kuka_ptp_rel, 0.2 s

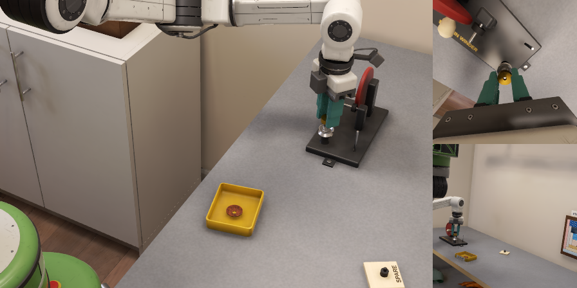R joints 97 -62 -105 79 -59 -98 143, 737 348 83, 0 0 -100, 73 -68 0, 26. Torso joints 465. Base. Camera 945 -782 914, -29 72 -63, 92 38 1

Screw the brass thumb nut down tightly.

GRIP(41.5)
